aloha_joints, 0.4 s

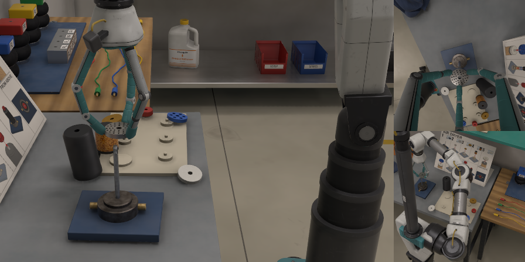R joints 112 -21 -97 53 -71 89 -67, 455 319 175, 0 0 -100, 77 -64 0, 42, tips 0 -27 199, 24 14 199, -24 14 199. Torso joints 279. Base. Camera 249 1170 606, 8 -89 -45, -99 -10 2
[1.952, -0.371, -1.685, 0.926, -1.232, 1.558, -1.167, 0.24, 0.000, -0.027, 0.199, 0.024, 0.014, 0.199, -0.024, 0.014, 0.199, 0.279, 0.000, 0.000, 0.000]

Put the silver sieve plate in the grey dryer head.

[1.948, -0.410, -1.694, 0.868, -1.233, 1.566, -1.178, 0.16, 0.000, -0.020, 0.197, 0.015, 0.009, 0.196, -0.014, 0.008, 0.197, 0.279, 0.000, 0.000, 0.000]
